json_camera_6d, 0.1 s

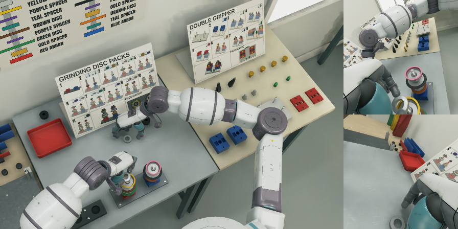R -187 91 1812, -10 63 77, -99 -5 -9, 46, tips 21 13 152, 21 103 153, 9 54 93. L -171 230 1571, 4 55 83, -49 74 -47, 16, tips 25 -33 134, 26 -82 135, 9 -56 79. Base. Camera 1676, 11 -48 -87
{"right": {"position": [-0.187, 0.091, 1.812], "rotation": [0.022, 0.778, -0.628, -0.994, -0.048, -0.094], "gripper": 0.046, "thumb": [0.021, 0.013, 0.152], "index": [0.021, 0.103, 0.153], "middle": [0.009, 0.054, 0.093]}, "left": {"position": [-0.171, 0.230, 1.571], "rotation": [0.870, 0.393, -0.298, -0.492, 0.735, -0.466], "gripper": 0.016, "thumb": [0.025, -0.033, 0.134], "index": [0.026, -0.082, 0.135], "middle": [0.009, -0.056, 0.079]}, "base": [0.000, 0.000, 0.000]}

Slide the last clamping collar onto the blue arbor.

{"right": {"position": [-0.188, 0.091, 1.812], "rotation": [0.020, 0.781, -0.625, -0.994, -0.051, -0.096], "gripper": 0.046, "thumb": [0.021, 0.013, 0.152], "index": [0.022, 0.103, 0.153], "middle": [0.009, 0.054, 0.093]}, "left": {"position": [-0.166, 0.235, 1.576], "rotation": [0.869, 0.390, -0.306, -0.494, 0.734, -0.466], "gripper": 0.000, "thumb": [0.026, -0.045, 0.129], "index": [0.028, -0.069, 0.129], "middle": [0.009, -0.055, 0.079]}, "base": [0.000, 0.000, 0.000]}
